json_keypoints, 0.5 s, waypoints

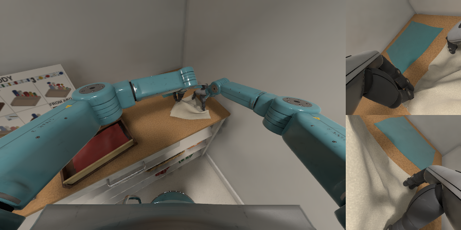R 664 -166 816, -3 -2 -100, 90 44 -4, 96, tips 15 -12 123, 21 105 124, 4 111 125. L 599 -29 921, 1 0 -100, -95 -31 -1, 0, tips 15 -38 124, 22 -46 124, 3 -44 124. Base. Head 0 52. Camera 142 0 1360, 62 0 -79, 0 -100 0
{"right": {"points": [668.5, -163.9, 936.1, 612.3, -191.0, 818.3, 716.6, -140.5, 814.0], "thumb": [15.2, -11.6, 123.2], "index": [21.4, 105.3, 124.4], "middle": [4.4, 111.3, 124.7]}, "left": {"points": [598.6, -29.0, 1040.6, 589.8, -31.9, 920.6, 608.8, -25.6, 920.7], "thumb": [14.9, -38.0, 123.6], "index": [21.5, -46.3, 124.3], "middle": [3.0, -44.2, 124.3]}, "base": [0.0, 0.0, 0.000], "head": [0.002, 0.907]}

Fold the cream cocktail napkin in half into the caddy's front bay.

{"right": {"points": [683.9, -153.7, 934.6, 627.2, -181.0, 817.1, 731.5, -130.4, 812.3], "thumb": [15.2, -12.1, 123.5], "index": [21.4, 105.8, 124.4], "middle": [4.5, 110.5, 124.9]}, "left": {"points": [598.8, -29.1, 1040.6, 590.0, -31.9, 920.5, 609.0, -25.6, 920.6], "thumb": [18.1, -58.6, 115.3], "index": [19.1, -32.6, 117.4], "middle": [4.5, -38.8, 121.1]}, "base": [-0.1, 0.1, 0.000], "head": [0.000, 0.907]}
